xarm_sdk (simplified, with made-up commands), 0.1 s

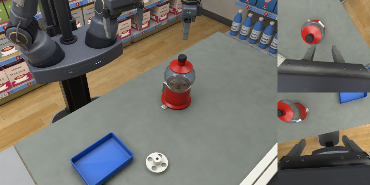R 439 75 1174, 0 0 -100, 0 -100 0, 110. L 484 315 1108, 0 0 -100, -77 64 0, 48. Base. Camera 1087 -282 1590, -61 39 -70, 54 84 0
right.set_servo_cartesian([438.8, 75.1, 1173.7, 179.9, 0.1, 0.0])
right.set_gripper_position(850)
left.set_servo_cartesian([484.2, 315.4, 1108.5, 179.8, -0.2, -130.0])
left.set_gripper_position(371)
base.move(0.0, 0.0, 0.0)

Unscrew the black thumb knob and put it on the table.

right.set_servo_cartesian([438.8, 75.0, 1173.6, 179.9, 0.1, 0.0])
left.set_servo_cartesian([509.5, 292.7, 1087.4, 179.9, -0.3, -157.5])
base.move(0.0, -0.2, 0.0)
